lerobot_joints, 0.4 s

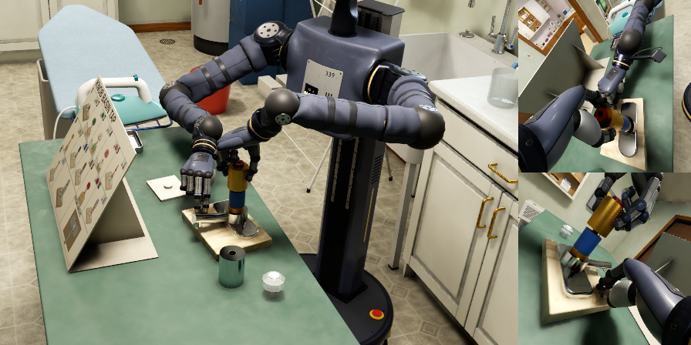R joints 59 27 -70 102 22 -43 45, 604 46 35, 41 32 -85, 67 53 52, 0, tips 16 48 122, 25 53 126, 7 52 126, -10 42 58, -22 42 53. L joints 102 41 -90 82 119 -69 -36, 575 130 159, -2 0 -100, -25 97 0, 39, tips 15 -19 124, 23 -73 125, 7 -73 125, -10 -43 56, -22 -41 51. Torso joints 629. Camera 1540 1027 919, -66 -57 -50, -68 73 6
{"right_j1.pos": 59.5, "right_j2.pos": 27.3, "right_j3.pos": -69.8, "right_j4.pos": 102.3, "right_j5.pos": 22.2, "right_j6.pos": -43.2, "right_j7.pos": 45.4, "right_grip.pos": 0, "right_thumb_x.pos": 15.7, "right_thumb_y.pos": 47.7, "right_thumb_z.pos": 121.6, "right_index_x.pos": 24.7, "right_index_y.pos": 52.6, "right_index_z.pos": 125.7, "right_middle_x.pos": 6.7, "right_middle_y.pos": 51.7, "right_middle_z.pos": 125.8, "right_ring_x.pos": -10.4, "right_ring_y.pos": 42.2, "right_ring_z.pos": 57.8, "right_little_x.pos": -21.7, "right_little_y.pos": 41.6, "right_little_z.pos": 52.6, "left_j1.pos": 101.5, "left_j2.pos": 40.6, "left_j3.pos": -89.8, "left_j4.pos": 81.7, "left_j5.pos": 119.4, "left_j6.pos": -68.9, "left_j7.pos": -36.0, "left_grip.pos": 41, "left_thumb_x.pos": 15.2, "left_thumb_y.pos": -19.0, "left_thumb_z.pos": 124.1, "left_index_x.pos": 23.4, "left_index_y.pos": -73.3, "left_index_z.pos": 125.2, "left_middle_x.pos": 6.5, "left_middle_y.pos": -72.8, "left_middle_z.pos": 125.0, "left_ring_x.pos": -10.4, "left_ring_y.pos": -43.2, "left_ring_z.pos": 55.6, "left_little_x.pos": -21.9, "left_little_y.pos": -41.4, "left_little_z.pos": 50.8, "t1.pos": 629.0}

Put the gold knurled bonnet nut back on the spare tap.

{"right_j1.pos": 59.0, "right_j2.pos": 26.7, "right_j3.pos": -70.5, "right_j4.pos": 100.7, "right_j5.pos": 22.4, "right_j6.pos": -42.7, "right_j7.pos": 45.2, "right_grip.pos": 0, "right_thumb_x.pos": 16.1, "right_thumb_y.pos": 48.7, "right_thumb_z.pos": 121.7, "right_index_x.pos": 22.9, "right_index_y.pos": 47.2, "right_index_z.pos": 123.6, "right_middle_x.pos": 6.0, "right_middle_y.pos": 44.8, "right_middle_z.pos": 123.0, "right_ring_x.pos": -10.6, "right_ring_y.pos": 42.4, "right_ring_z.pos": 57.7, "right_little_x.pos": -21.6, "right_little_y.pos": 41.4, "right_little_z.pos": 53.0, "left_j1.pos": 101.1, "left_j2.pos": 39.9, "left_j3.pos": -89.8, "left_j4.pos": 80.7, "left_j5.pos": 119.8, "left_j6.pos": -69.5, "left_j7.pos": -36.1, "left_grip.pos": 26, "left_thumb_x.pos": 16.1, "left_thumb_y.pos": -29.5, "left_thumb_z.pos": 122.3, "left_index_x.pos": 22.7, "left_index_y.pos": -67.5, "left_index_z.pos": 124.3, "left_middle_x.pos": 6.5, "left_middle_y.pos": -66.9, "left_middle_z.pos": 123.3, "left_ring_x.pos": -10.2, "left_ring_y.pos": -42.7, "left_ring_z.pos": 55.6, "left_little_x.pos": -21.3, "left_little_y.pos": -40.9, "left_little_z.pos": 51.6, "t1.pos": 628.4}
